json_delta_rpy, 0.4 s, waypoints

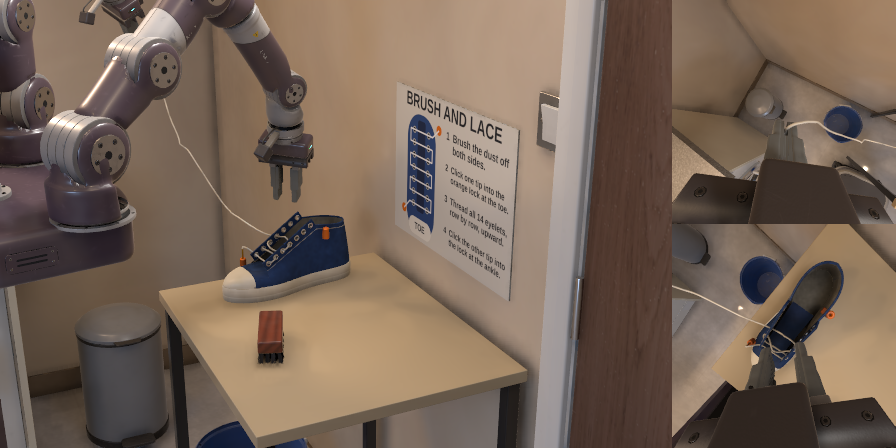R 495 -15 198, 10 20 -97, 69 -72 -7, 26. L 399 484 436, 42 37 -83, 21 -93 -30, 2. Base. Camera -353 -1557 782, 50 80 -35, 85 -53 -1

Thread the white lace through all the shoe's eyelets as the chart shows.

{"right": {"position": {"x": 4.3, "y": -3.6, "z": -15.9}, "rotation": {"roll": -0.1, "pitch": -12.5, "yaw": 30.2}}, "left": {"position": {"x": 28.7, "y": -97.9, "z": -75.0}, "rotation": {"roll": -22.4, "pitch": 3.2, "yaw": 14.4}, "grip": 0.00}, "base": {"forward": 0.2, "left": 0.2, "turn_left": 0.0}}
